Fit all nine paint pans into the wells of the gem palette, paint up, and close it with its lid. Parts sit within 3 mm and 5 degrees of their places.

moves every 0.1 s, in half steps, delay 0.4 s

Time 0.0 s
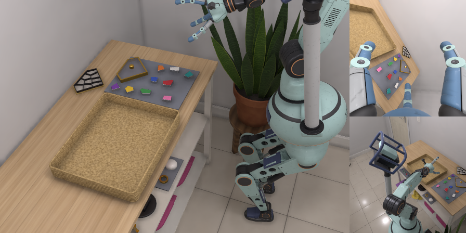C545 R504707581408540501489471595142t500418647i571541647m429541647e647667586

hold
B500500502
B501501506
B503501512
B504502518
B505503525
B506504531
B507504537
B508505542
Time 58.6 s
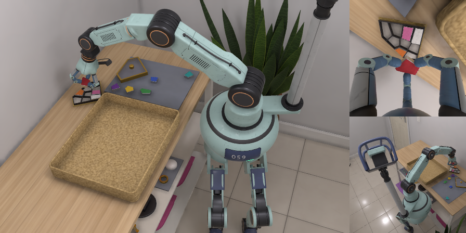C545 R386787594476597510489507401032t500477632i520512632m477511632e477707557

R492526500
hold
R497500500
Ri486497492m517494490
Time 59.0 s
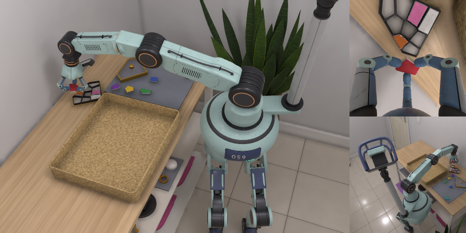C545 R376794592485599508506509401032t500477632i520512632m477511632e468729561

hold
R500500500
R501508501
R504518502
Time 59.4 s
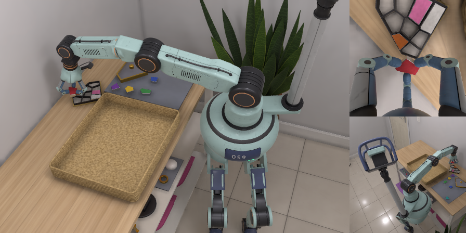C545 R375796592484598508507509401032t500477632i520512632m477511633e468730561

R508530506
R509534508501500501500
R509532508
R505524503
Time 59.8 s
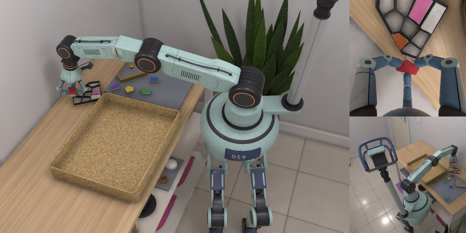C545 R375798592484598508507509401032t500477632i521512632m478512633e468730561

R503516500
R501512499t500506497i485496492m517493489
R501508499
R501504499
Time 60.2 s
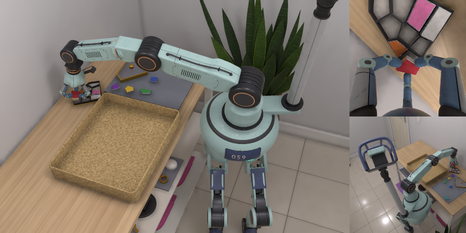C545 R377805593484598509507510401032t500477632i521512632m478512633e469728560

R501502499
R501502499
R500504500496500498500
R500506503493500495500t500504498i487498493m515495491
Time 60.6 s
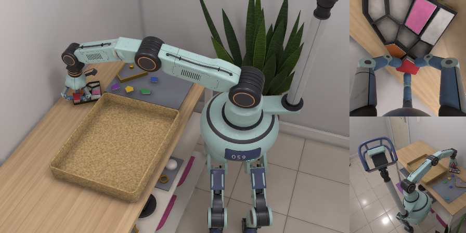C545 R378807593484598509507510401032t500477632i521512632m478512632e468728560

R498508504493500495500t500502499i489499495m514496492
R499506501493500495500t500503498i488498494m515496491
R500502500495500497500t500502499i489499495
hold
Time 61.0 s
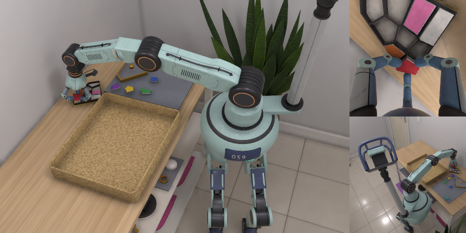C545 R378808593484599507507508401032t500477632i521512632m478512632e468731561

hold
hold
Ri490497494m513495492
Rt500501500i494499498m507498497
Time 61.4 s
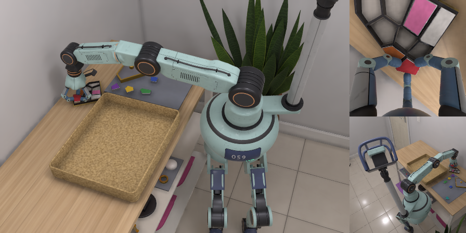C545 R378809593487599503507504400032t500477632i521512632m478512632e467736563

Rt500499500i500501500m500500501
Rt500498500i502501500m498501500
Rt500496500i503502500m497502500
Rt500497500
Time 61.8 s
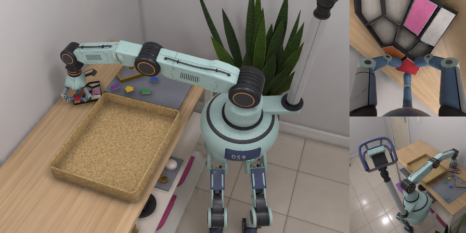C545 R378809593487599503507504400032t500477632i521512632m478511632e467736563

Rm499501500
hold
Rt500499500
R500492500t500497500i502501500m498502500
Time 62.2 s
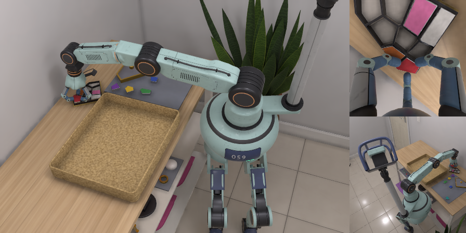C545 R378809593487599503507504400037t500474632i523513632m476513632e467736563

R500478500
R505454503503500503500i502501500
R519430507504502507500
R538430509505504514500
R555450513507506520500
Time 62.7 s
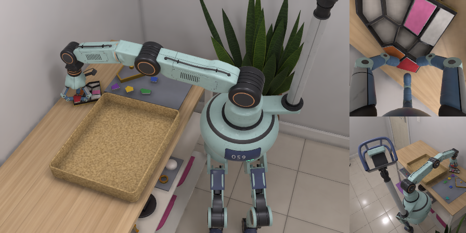C545 R378806593487599503507504400042t500471632i525514632m474514633e468735563

R566464516510506523500
R578474521510508526500
R598488525510510526500t500499501
R613498530510512520500
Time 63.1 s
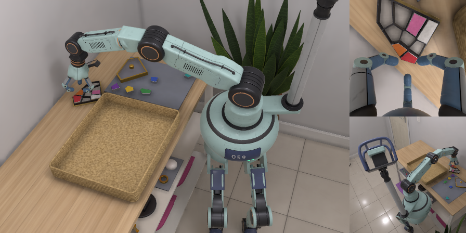C545 R385793595477597507504508400044t500470632i526515633m473515633e476709559

R614502532507512510500
R613502533503512500500
R613502533500512494500
R612502532499512493500
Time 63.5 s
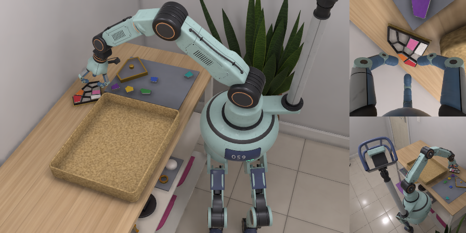C545 R404789601460590516495516401045t500470633i526515633m473515633e493687554

R613502533498512489500
R609500531494510484500
R607500533491510478500
R602510533490512477500
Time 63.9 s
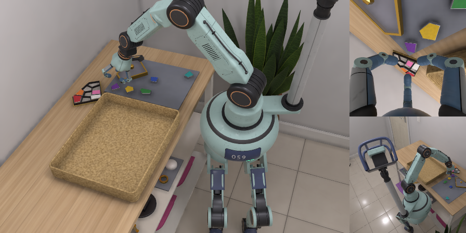C545 R429790609462590521486517402045t500469633i526515633m473515633e505677554

R592526531490512480500
R568538522492508485500
R538538512
R514528504
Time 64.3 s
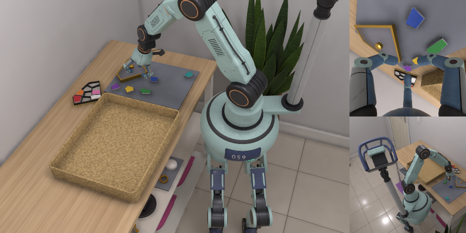C545 R452790615475595519480514403045t500469633i526515633m473515633e513673557

hold
R500502500
hold
hold
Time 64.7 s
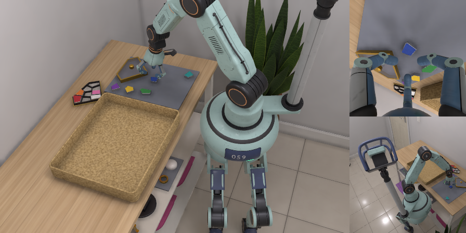C545 R462797618481597516478512403045t500469633i526515633m473515633e513674562

R500510503496500496500
R500520506492500491500
R500528508485500484500
R501530510481500479500
R501532510481500479500
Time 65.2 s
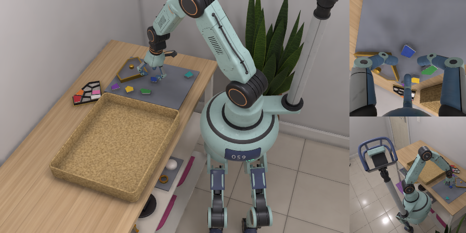C545 R462798618482597516478512403045t500469633i526515633m473515633e512675563

R500530508485498484500t500502500
R500526503492498491500t500504498i496498498m504498498
R500520500t500502500i498499500m503499500
R500510500t500504498i495497498m505498498
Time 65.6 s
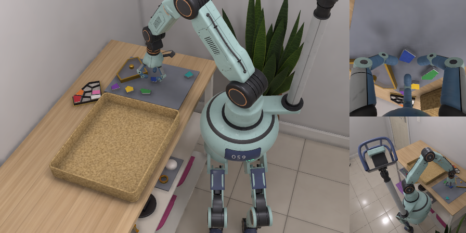C545 R463804620494600505479503402045t500469633i526515633m473515633e505682571

R500504500t500500501i501500501m499500501
Ri501500501m499500501
Rt500503501i497498501m503498501
Rt500504500
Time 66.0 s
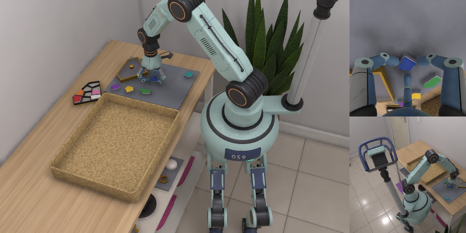C545 R463809621500600499480500402039t500472632i524514632m476514632e502685574

Rt500505500
Rt500504500i496498500m504498500
Rt500500499i497499499m503499499
Rt500504497i492496495m508495495
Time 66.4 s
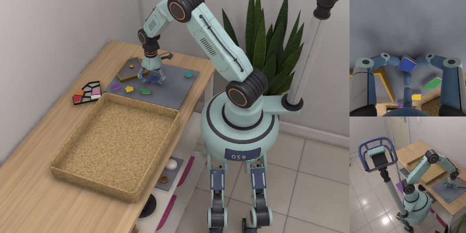C545 R463809621500600500480500402036t500474633i523513633m477513633e502686574

Rt500508494i487493491m513492491
Rt500509494i486492490m514492490
Rt500509495m514493491
hold
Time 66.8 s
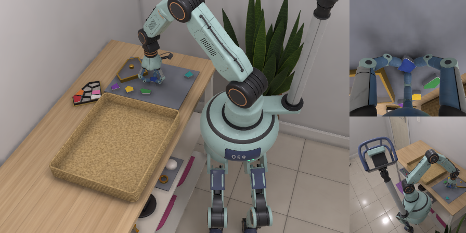C545 R463809621500600500480500402031t500477632i520511633m480512633e502685574

Rt500508496
Rm514492491
hold
R500498500
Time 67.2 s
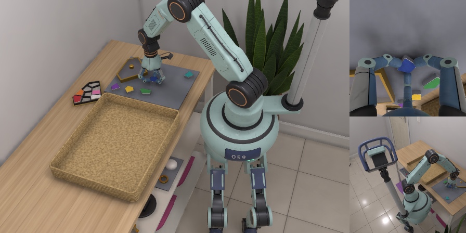C545 R463809621500600500480500402030t500478631i520510632m480512632e502686574

R500484500
R497468500501502501500
R486446496505508506500
R469432490512518513500
R443446484518532529500i485494491
R419472479520544544500
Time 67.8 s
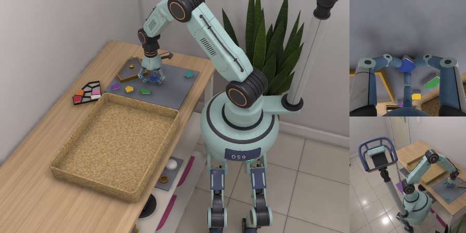C545 R463807621500600500479500402030t500477632i520510632m480511632e504684572

R405492475513548547500
R395498473503552545500
R388500474492554536500
R388502474481552527500
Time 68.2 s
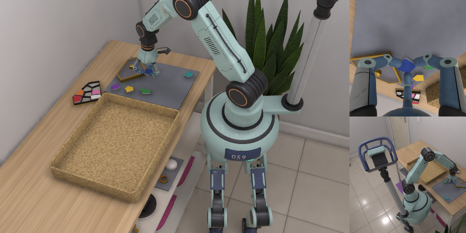C545 R453795618485598511462505408030t500477632i520510632m480511632e508677562

R382502474473554521500
R384502475471554515500
R385502474469552501500
R389500475470550487500
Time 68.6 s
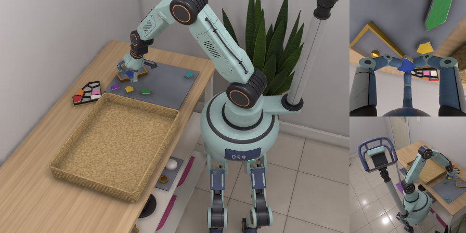C545 R430795613464591522430489430030t500477632i520510632m480511632e501681558

R405500481476544479500i485496491m515492490
R423502486481538476500
R437502489484532476500
R449506492490526482500
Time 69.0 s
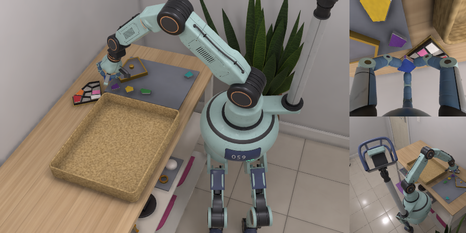C545 R405795607467593516410474466030t500477632i520510632m480511632e487694559

R464512492496518490500
R482508495499510496500
hold
hold
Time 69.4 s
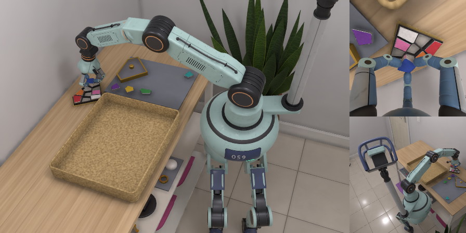C545 R390795604488599509401488496030t500478632i520510632m479511632e474717564

R499512499500496503500
R500526497498492504500
R505536493498488507500
R507538493498488507500t500507497i484496491
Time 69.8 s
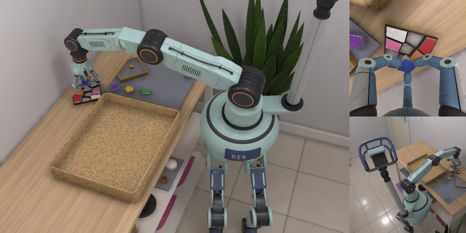C545 R387796603492599509400492502030t500478632i520510632m479511632e471723565

R503532495500492506500
R500522497500496503500
R501514499
R501508499
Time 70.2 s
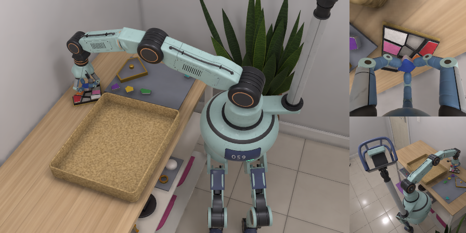C545 R387802602488599507401488496030t500478632i520510632m479511632e472720564

R501504499
R503504497
R501502499499500499500
R500502500497500497500
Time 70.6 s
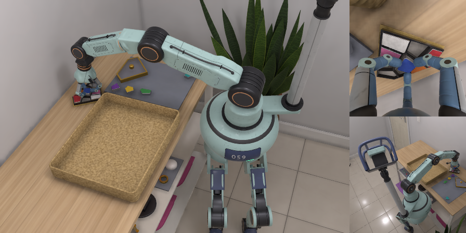C545 R387807601486599506401487493030t500478632i520510632m479511632e472720564

R499504501496500496500
R499502501493500493500
R497502503492500491500i484497490m516492489
R497502503492500491500
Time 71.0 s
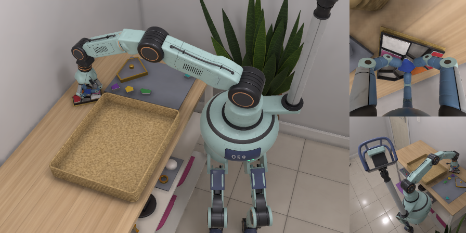C545 R388807601487599506401487494030t500478632i520510632m479511632e472721564

hold
hold
hold
Rt500504498i492498496m509496495
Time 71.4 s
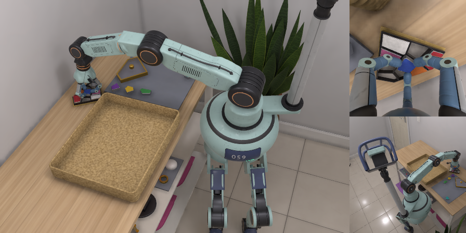C545 R387808601492600501400492494030t500477632i520510632m479511632e470730567

Rt500499500i500499500m501500500
Rt500498500i502501500m498501500
Rt500496500i503502500m497502500
hold
hold
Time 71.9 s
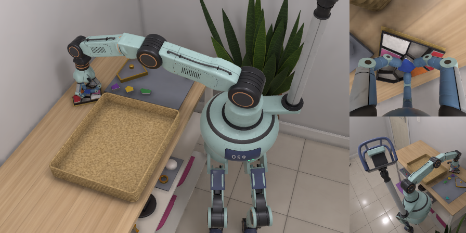C545 R387808601494600500400494494030t500477632i520510632m479511633e470731568

hold
hold
R500490500t500496500i504503500m497502500
R500476500
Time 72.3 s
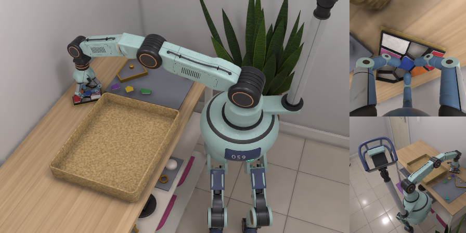C545 R387808601494600500400494494036t500474632i522512632m476513633e470731568

R508452500504494504500t500496501i504503501
R523430501509484513500m499501500
R540424499514476522500
R555446499520468528500m500501500
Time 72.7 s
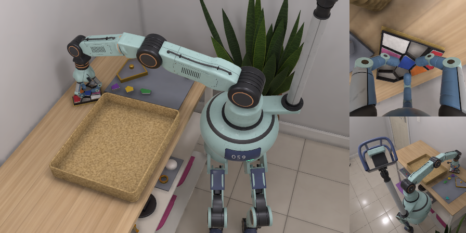C545 R387806601493600500400493494042t500471632i525514632m474514633e470730568

R564468499525462528500
R581484503527450519500
R600494504529438506500
R609500505527432492500
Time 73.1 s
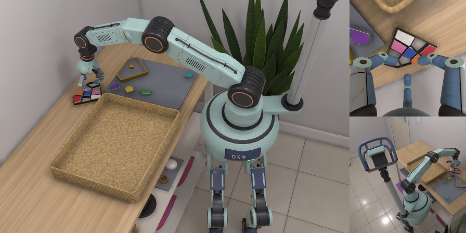C545 R394792602477597508405480476046t500469633i527515633m473515633e481702560

R609502505524430479500
R598512504517434471500
R589524503510440469500
R562534503506458476500
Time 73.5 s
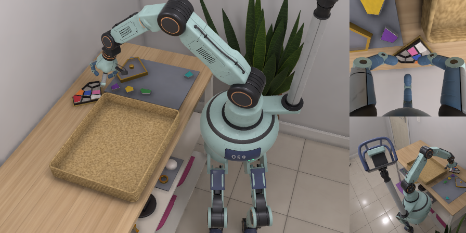C545 R414789603465593515427483434046t500469633i527515633m473516633e497683555

R532540503502478487500
R508530500
hold
R501502499
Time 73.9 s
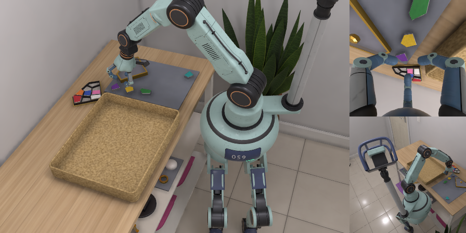C545 R433794604477597512460501409046t500469633i527515633m473516633e502679555

hold
hold
R499508501499500496500
R500518503496500490500
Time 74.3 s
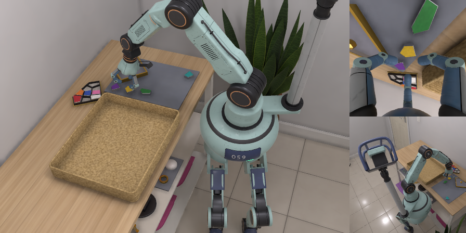C545 R434798604478597511462502407046t500469633i527515633m473516633e500681556

R498526504492498483500
R500530506487498477500
R500532506487498477500
R500530506490500480500t500501500i498499500m502499500
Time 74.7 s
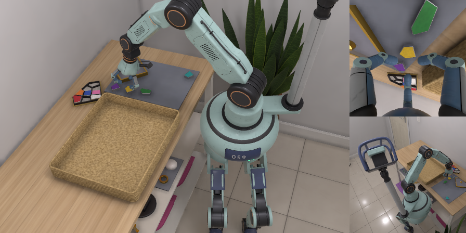C545 R434799604482598510462502407046t500469633i527515633m473516633e498682557

R500526503494500487500i497499499m503498499
R501522501t500500499i499499500m501499500
R500514500t500501499i497498498m503498498
R500506500t500499500i499500500m500500501
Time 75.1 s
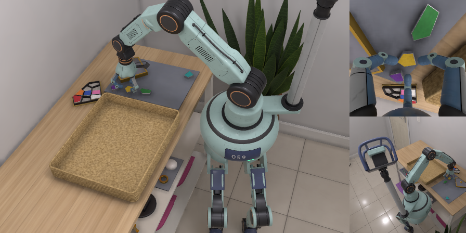C545 R435806605498600501464500407046t500469633i527515633m474515633e491691563

Rt500501500i497498499m503498499
Rt500499501i500500501m500500501
Rt500503500i497498501m504498500
Ri497498501m504498501
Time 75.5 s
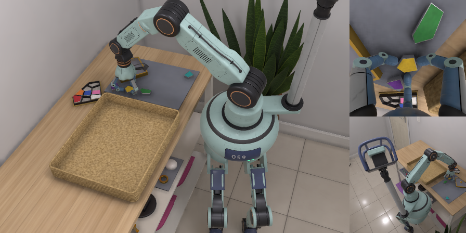C545 R435809605501600500464500407041t500470632i524514632m476514632e489693564

Rt500504500i496498500
Rt500505500i495498500m504497500
Rt500505500i495498500m505497500
Rt500502498i496498497m504497497
Rt500506496i491494493m510494493
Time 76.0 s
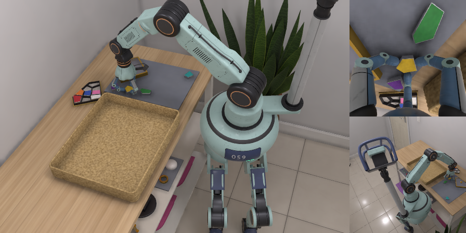C545 R435809605500600500464500407034t500472633i521512633m480512633e489693564

Rt500510494i486491490m515492489
hold
Ri486492491
hold
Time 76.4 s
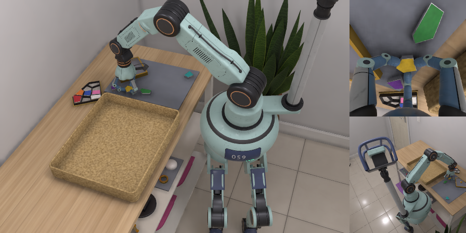C545 R435809605500600500464500407031t500473632i519511632m481511633e489693564

hold
R500486500
R500468500500502500500
R493444501503512506500
R483432502505526512500
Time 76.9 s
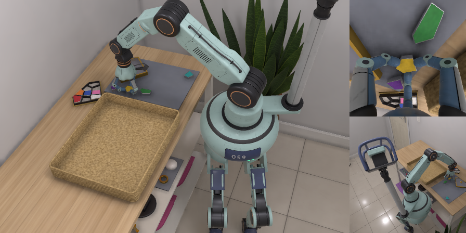C545 R435809605500600500464500407031t500474632i520511632m482511633e489693564

R473446503506544522500
R464472505507558529500
R460490506504564531500
R459498505500566533500
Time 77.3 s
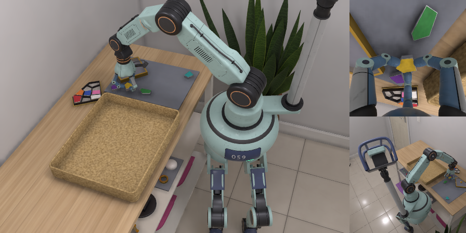C545 R433801605497600502458500409031t500474632i520511632m482511633e494688561

R457500506495566531500
R454500506490566528500
R454500506485566522500
R453500507481568517500
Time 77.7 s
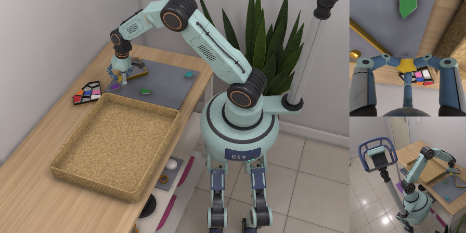C545 R425795606479597510424490435031t500474632i520511632m482511632e496684558

R453500507476568516500
R453502507476568516500
R453500507475568514500
R452500506475568511500
